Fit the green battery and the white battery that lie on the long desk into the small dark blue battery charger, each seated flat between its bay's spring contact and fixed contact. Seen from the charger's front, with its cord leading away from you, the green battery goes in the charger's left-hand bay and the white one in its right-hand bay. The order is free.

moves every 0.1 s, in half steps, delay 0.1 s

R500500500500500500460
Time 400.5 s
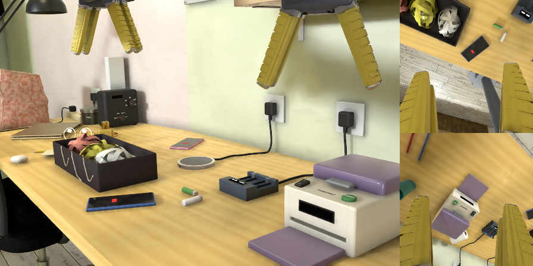C511 R540514396500600500409500541110e592469328 L449501487500600500591500460110e380457437

R495504509501494498460
R486510520502482497460
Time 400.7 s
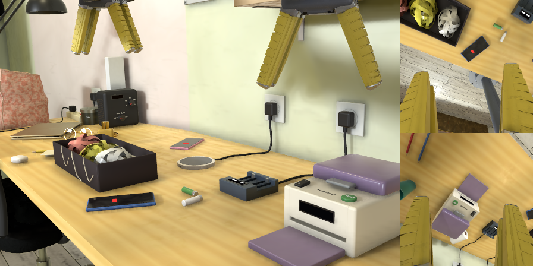C511 R540514396500600500408500540110e592469328 L449501487500600500591500460110e380457437

R476518537503466495500
R467526552505452491500
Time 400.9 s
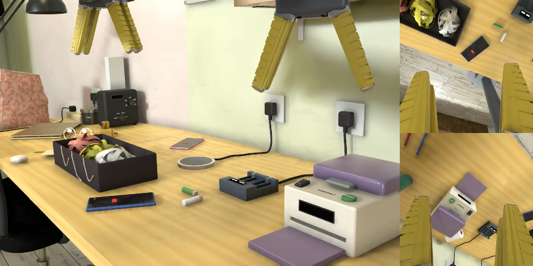C511 R539515398501600501406501535110e591470330 L449501487500600500591500460110e380457437

R456534567504440489460e455552569
R450540577505430487460
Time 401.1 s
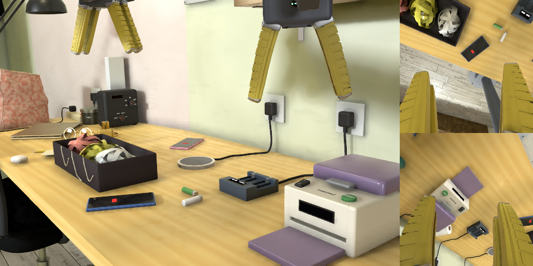C511 R536518403504600503402503517097e587474336 L449501487500600500591500460110e380457437

R445542582505426484460
R445542582504424481460e428564571
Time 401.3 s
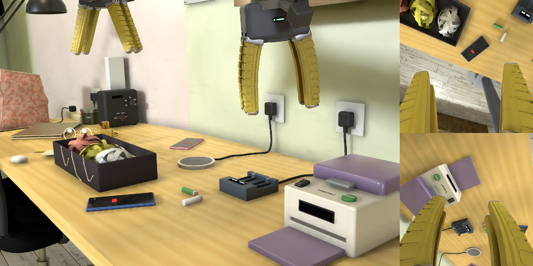C511 R529523414508599506402509484064e581481345 L449501487500600500591500460110e380457437

R447540583502426480471e422568566
R447542583500426479500e416568560
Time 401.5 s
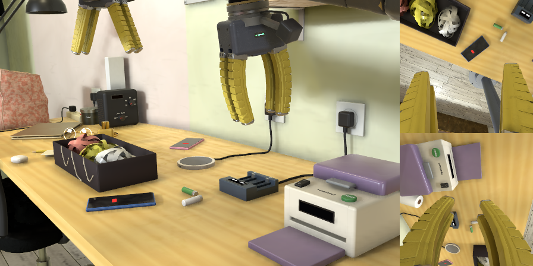C511 R523528423513599510411516457036e573487353 L449501487500600500591500460110e380457437

R445542582499426478500e410568554
R446546580498428476500
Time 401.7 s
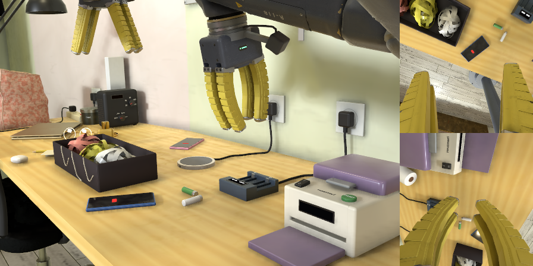C511 R517533432517598513428521434029e564494360 L449501487500600500591500460110e380457437

R450550577498428476500
R453552572496428475500
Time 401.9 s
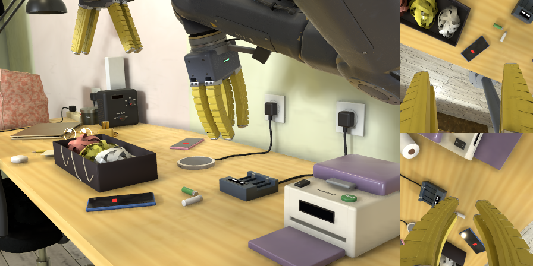C511 R511538441521596516451525416029e554501366 L449501487500600500591500460110e380457437

R455556569493428473500
R458560568492428470500
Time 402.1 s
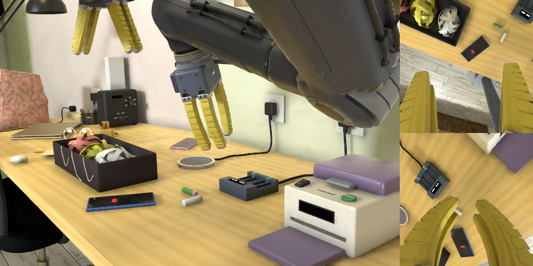C511 R506544449525595520478526406029e544507369 L449501487500600500591500460110e380457437

R461566563490428469500
R461572558489430471500
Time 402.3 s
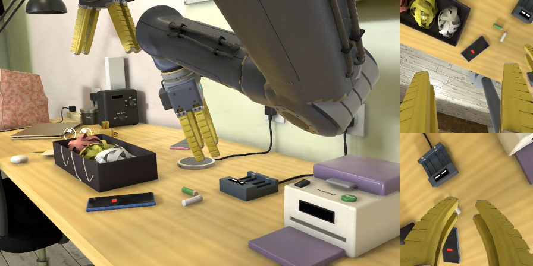C511 R502549455529593522500523403029e535510373 L449501487500600500591500460110e380457437

R467572552489434471500
R474570545488440472500
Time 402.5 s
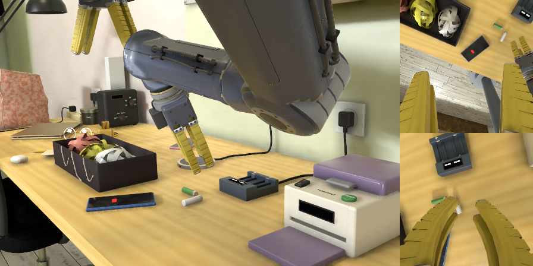C511 R498557461533591526528517405029e529511376 L449501487500600500591500460110e380457437

R481558533490452478500
R487542522494468483500
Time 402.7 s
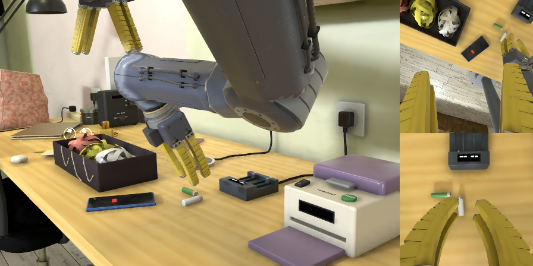C511 R494566467537588529554505416029e523510379 L449501487500600500591500460110e380457437

R495524513499482490500
R500508504499492497500
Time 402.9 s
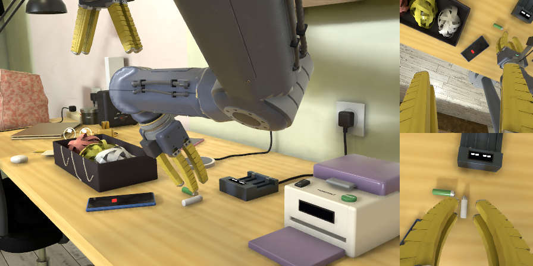C511 R493570469539587531562500422029e520510380 L449501487500600500591500460110e380457437

hold
R500500500
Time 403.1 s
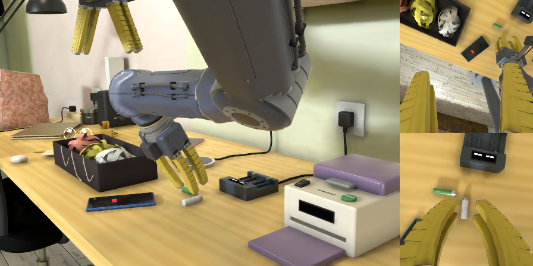C511 R493571469539587532564499423029e519510380 L449501487500600500591500460110e380457437

hold
R503510502
R508522507
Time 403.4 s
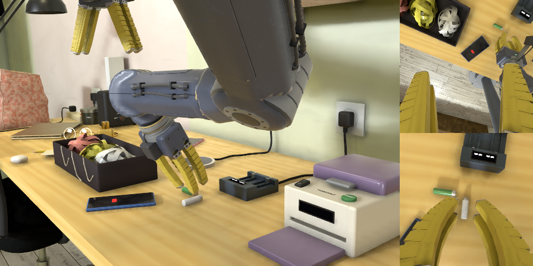C511 R493571469539587532564500423029e519510380 L449501487500600500591500460110e380457437

R507530509502500501500
R506530506
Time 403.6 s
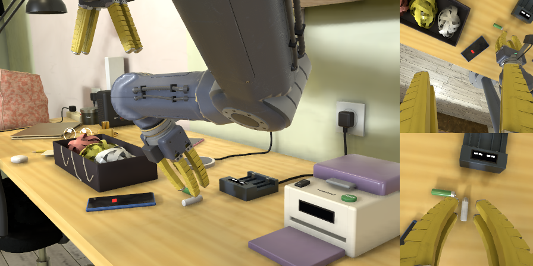C511 R494573470539587532564499423029e519510380 L449501487500600500591500460110e380457437

R503528502
R502524501500500500479
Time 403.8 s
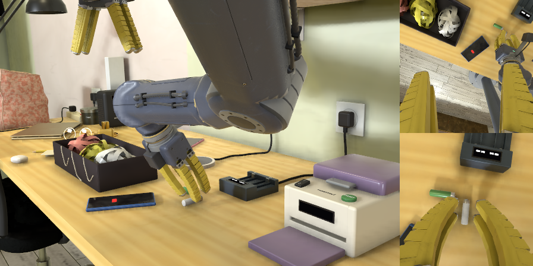C511 R494577471538587532564500423029e518511380 L449501487500600500591500460110e380457437

R500518500
R501512498
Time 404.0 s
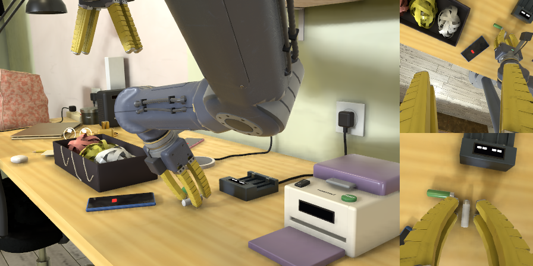C511 R495579471538587532564500423029e517512380 L449501487500600500591500460110e380457437

hold
hold
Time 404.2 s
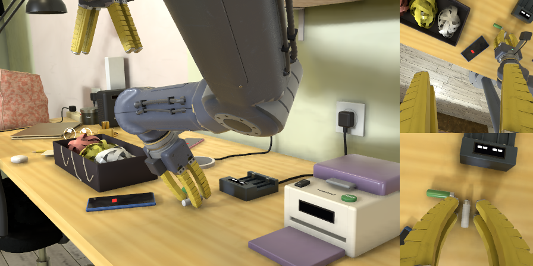C511 R495579471538587532564500423029e517512380 L449501487500600500591500460110e380457437

hold
hold
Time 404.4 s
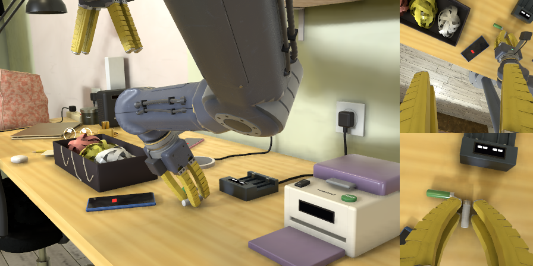C511 R495579471538587532564500423019e517512380 L449501487500600500591500460110e380457437

hold
hold
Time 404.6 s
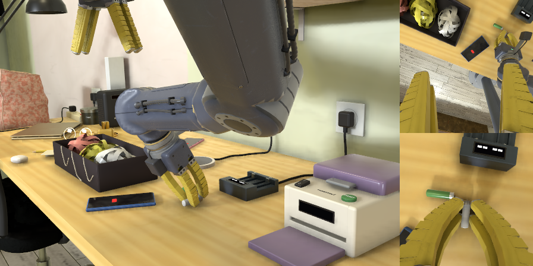C511 R495579471538587532564500423011e517512380 L449501487500600500591500460110e380457437

R499492497
R503472499
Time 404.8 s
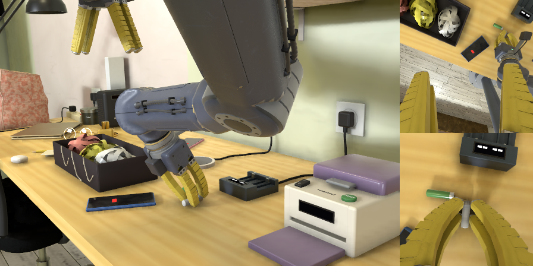C511 R495579471538587532564500423011e517512380 L449501487500600500591500460110e380457437

R519450507499502502500
R537442512498504503500
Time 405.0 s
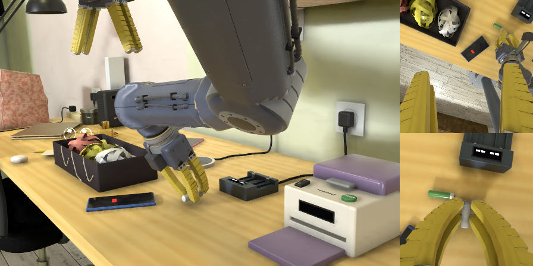C511 R495575471538587532564500423011e518511380 L449501487500600500591500460110e380457437

R560456521497504505500
R576478528495504504500
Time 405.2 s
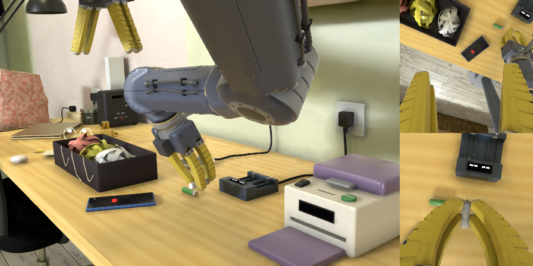C511 R500569472537588531563501422011e521509380 L449501487500600500591500460110e380457437

R586494532495504504500
R584502531497504505500
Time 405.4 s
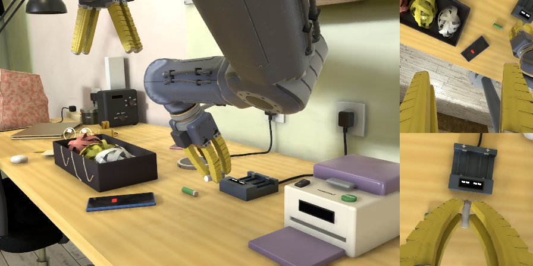C511 R510568476536589528561500421011e524505381 L449501487500600500591500460110e380457437

R587504530497504505500
R581506529497502505500
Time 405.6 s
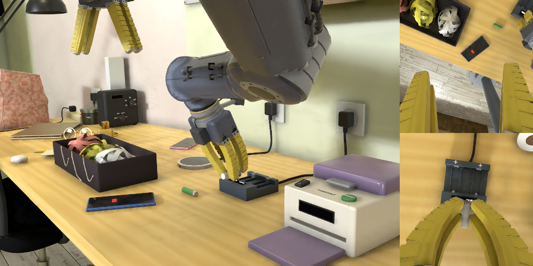C511 R519568479535590526560500420011e525502383 L449501487500600500591500460110e380457437

R563504523498502503500
R544502516
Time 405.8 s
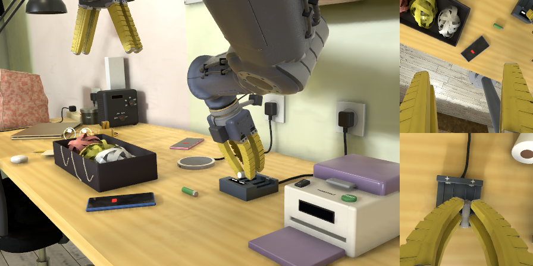C511 R528569482533591524559500419011e525499384 L449501487500600500591500460110e380457437

R523502509
hold
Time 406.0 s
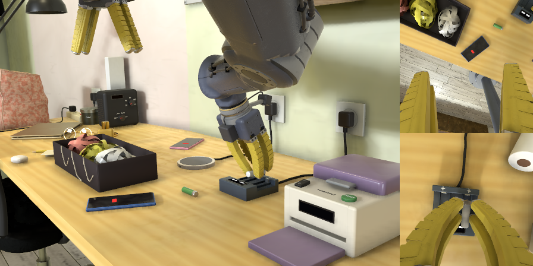C511 R532569484533591524559500419011e523498386 L449501487500600500591500460110e380457437

hold
R500500500
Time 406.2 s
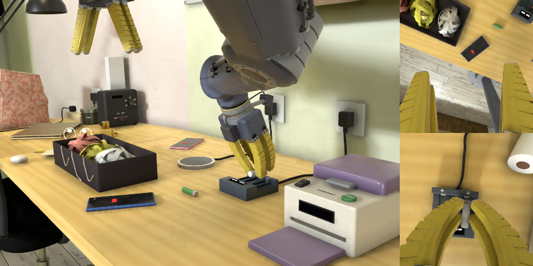C511 R532569484533591524559500419011e523497386 L449501487500600500591500460110e380457437

hold
R499506502
R499512502500502500500
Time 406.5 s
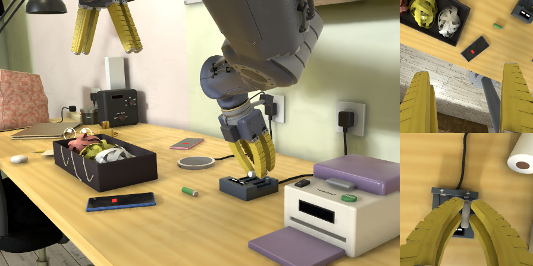C511 R532569484533591524559500419011e523497386 L449501487500600500591500460110e380457437

R499512502
R500510500
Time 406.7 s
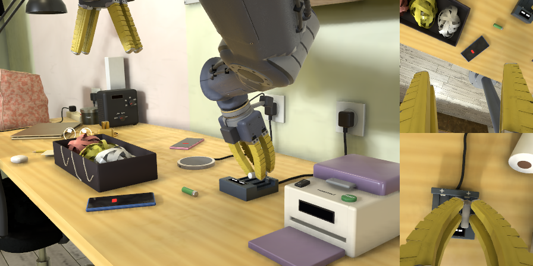C511 R532571484533591524558500419011e522497386 L449501487500600500591500460110e380457437

R502506501
R503504502
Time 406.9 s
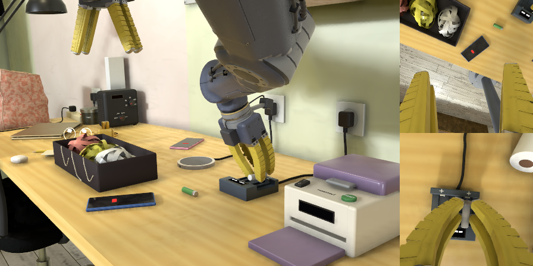C511 R532572484533591524558500419011e521498387 L449501487500600500591500460110e380457437

R504500505
R504500505
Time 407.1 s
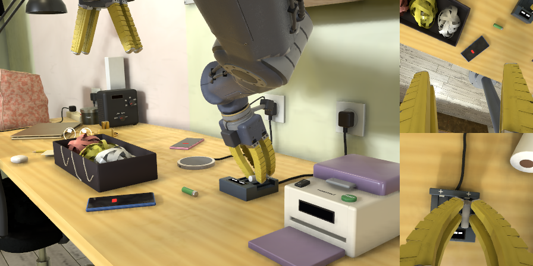C511 R532572484533591524558500419011e520497387 L449501487500600500591500460110e380457437

R503502502501500498500
R500506500505500496500
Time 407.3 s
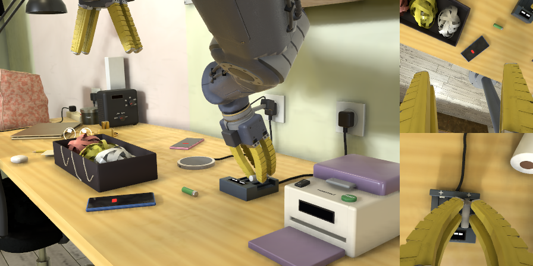C511 R533572485533591524558500419011e519497387 L449501487500600500591500460110e380457437

R501510498507500492500
R501510498508500491510
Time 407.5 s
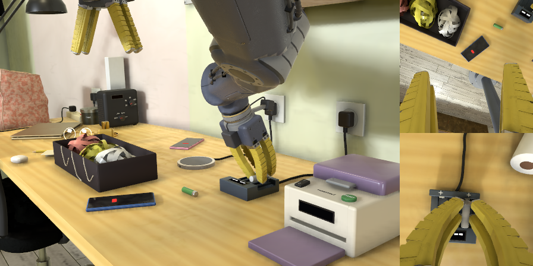C511 R533572485534591524558500419011e520498387 L449501487500600500591500460110e380457437

R501510498505500491508
R499510497504500493500
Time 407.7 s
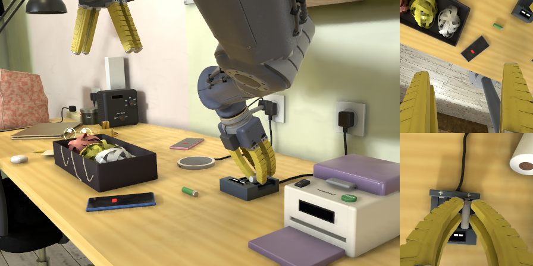C511 R533573485537589527558501419011e521499386 L449501487500600500591500460110e380457437

hold
hold
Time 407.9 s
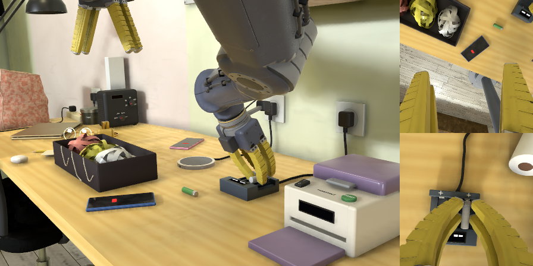C511 R533573485540587529558500419017e522500385 L449501487500600500591500460110e380457437

hold
hold
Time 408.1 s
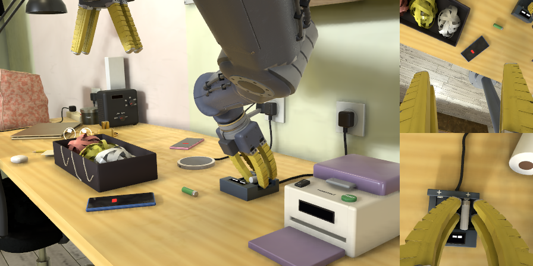C511 R533574484540587529558500419020e522501385 L449501487500600500591500460110e380457437

hold
hold
R493482496
